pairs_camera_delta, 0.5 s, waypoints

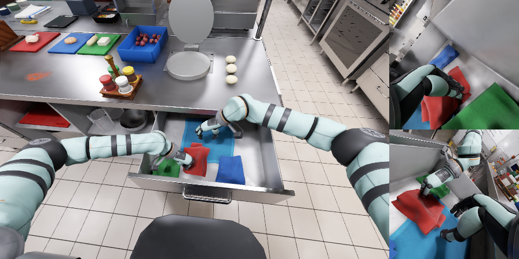R 53 32 627, 1 58 82, -99 -8 7, 40, tips 13 13 104, 18 65 105, 4 65 105. L -36 164 657, 5 58 81, -99 -6 11, 0, tips 11 -32 106, 22 -39 105, 2 -40 106. Base. Head 6 46. Camera 1325, -2 -57 -82

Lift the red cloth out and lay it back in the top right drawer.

R: position x=+0 y=+0 z=+0 grip=+1 thumb thumb_x=+0 thumb_y=+0 thumb_z=+0 index index_x=+0 index_y=+0 index_z=+0 middle middle_x=+0 middle_y=+0 middle_z=+0 | L: position x=+1 y=+2 z=+3 rotation rx=+0.5 ry=+0.0 rz=+0.0 thumb thumb_x=+3 thumb_y=-22 thumb_z=-7 index index_x=-5 index_y=+7 index_z=-3 middle middle_x=+2 middle_y=+5 middle_z=-3 | base forward=+0 left=+0 turn_left=+0.0 | head pan=+0.1 tilt=+0.0
